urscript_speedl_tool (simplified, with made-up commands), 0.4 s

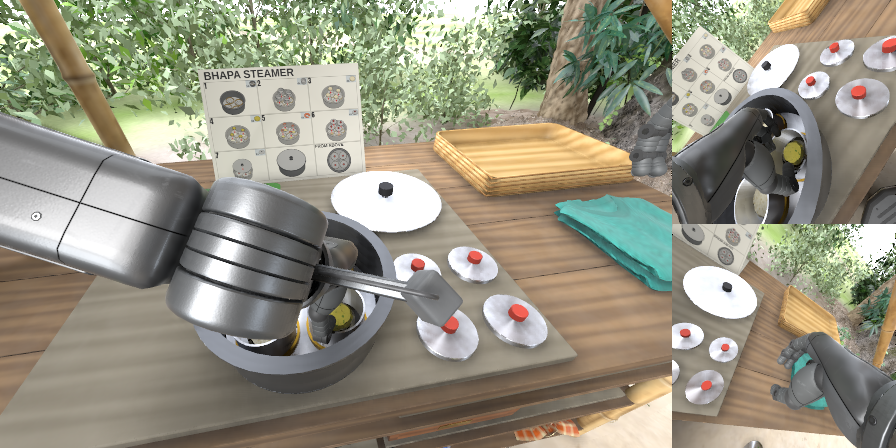R 346 138 242, 0 100 -1, 6 1 100, 33, tips 15 23 124, 23 71 125, 7 71 125, -10 40 66, -21 39 59. L -4 302 201, 0 100 0, -27 0 -96, 28, tips 16 -17 107, 16 -77 108, 6 -43 74, -10 -40 65, -21 -39 59. Base. Camera 380, -1 63 78, 100 1 0

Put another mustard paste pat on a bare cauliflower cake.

right: speedl(in_tool([0.000, 0.000, 0.000, 0.00, 0.00, 0.00]), a=5)
right: rq_move(167)
right: set_thumb([0.000, 0.000, 0.000])
right: set_index([0.000, 0.000, 0.000])
right: set_middle([0.000, 0.000, 0.000])
right: set_ring([0.000, 0.000, 0.000])
right: set_little([0.000, 0.000, 0.000])
left: speedl(in_tool([-0.025, -0.023, -0.082, -0.01, 0.00, 0.03]), a=5)
left: rq_move(180)
left: set_thumb([0.000, 0.000, 0.000])
left: set_index([0.000, 0.000, 0.000])
left: set_middle([0.000, 0.000, 0.000])
left: set_ring([0.000, 0.000, 0.000])
left: set_little([0.000, 0.000, 0.000])
set_base([0.000, 0.000, 0.000])
